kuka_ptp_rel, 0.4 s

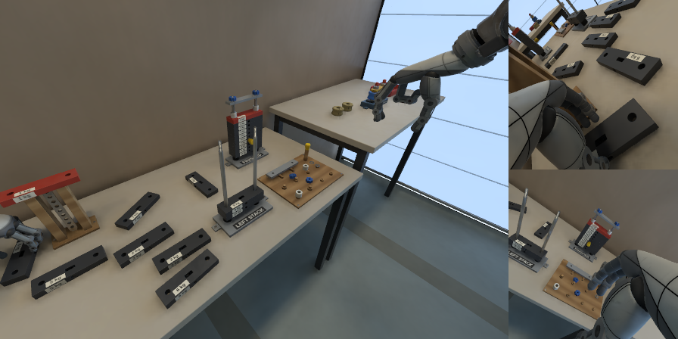R joints 109 107 -86 119 110 -64 11, 534 -420 373, 0 0 -100, 90 43 0, 61, tips 12 12 134, 26 90 136, 7 90 136, -11 43 71. L joints 42 76 -42 70 119 -72 -81, 614 558 36, 9 3 -100, -29 96 0, 52, tips 13 -18 134, 25 -86 135, 7 -87 135, -11 -43 71. Torso joints 617. Base. Head -11 36. Camera 140 -16 571, 79 -15 -59, -19 -98 0

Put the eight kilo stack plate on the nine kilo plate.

R: PTP_REL {A1 0.03, A2 -0.01, A3 0.03, A4 -0.02, A5 0.02, A6 -0.05, A7 0.01}
R: GRIP(61.6)
L: PTP_REL {A1 -0.45, A2 -1.08, A3 -0.45, A4 -0.98, A5 -0.30, A6 0.77, A7 -0.97}
L: GRIP(56.7)
L: SET_thumb({thumb_x 0.4, thumb_y 1.2, thumb_z 0.1})
L: SET_ring({ring_x 0.0, ring_y -1.0, ring_z 0.5})
